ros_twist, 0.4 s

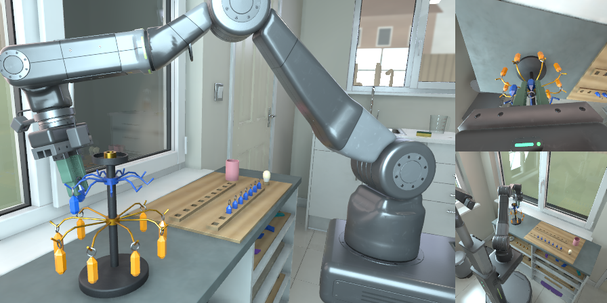R 627 265 183, -25 -5 -97, 20 -98 0, 16. Base. Camera 153 710 381, 34 -92 -19, -93 -36 3

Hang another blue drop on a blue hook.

twist: {linear: {x: -0.006, y: -0.001, z: -0.010}, angular: {x: 0.00, y: 0.00, z: 0.00}}
gripper: {position: 0.037}
cmd_vel: {linear: {x: 0.000, y: 0.000}, angular: {z: 0.000}}
